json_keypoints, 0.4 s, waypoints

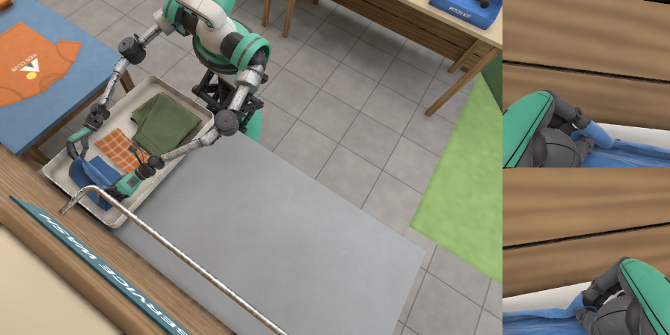R 825 -90 90, 57 59 -58, 82 -41 39, 0, tips 16 45 122, 20 54 126, 5 51 124, -12 48 122, -28 50 109. L 828 109 93, 57 -59 -57, -82 -41 -39, 0, tips 16 -52 119, 23 -56 126, 3 -52 124, -13 -49 122, -28 -51 110. Base. Camera 797 759 1234, -34 -22 -91, -65 76 6
{"right": {"points": [757.5, -160.0, 159.3, 817.2, -85.4, 86.0, 833.7, -93.7, 93.7], "thumb": [15.6, 45.4, 122.0], "index": [20.3, 54.2, 125.5], "middle": [5.2, 51.5, 123.9], "ring": [-12.5, 47.9, 121.8], "little": [-28.0, 50.5, 109.5]}, "left": {"points": [760.1, 179.9, 161.2, 819.8, 104.4, 88.8, 836.3, 112.7, 96.6], "thumb": [15.7, -52.0, 119.2], "index": [22.9, -56.4, 125.7], "middle": [3.1, -51.9, 123.7], "ring": [-12.7, -49.0, 121.6], "little": [-27.6, -51.0, 109.5]}, "base": [0.0, 0.0, 0.000]}

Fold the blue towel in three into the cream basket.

{"right": {"points": [754.6, -164.3, 158.7, 812.4, -90.4, 83.2, 829.1, -98.3, 90.9], "thumb": [20.5, 76.8, 103.1], "index": [19.6, 32.3, 115.0], "middle": [4.8, 43.8, 120.0], "little": [-28.0, 50.4, 109.5]}, "left": {"points": [757.4, 185.3, 162.0, 815.3, 111.1, 86.9, 832.0, 119.1, 94.6], "thumb": [19.6, -75.6, 104.2], "index": [19.4, -34.2, 115.1], "middle": [4.4, -44.0, 119.5], "little": [-27.6, -50.9, 109.5]}, "base": [0.0, -0.1, 0.000]}
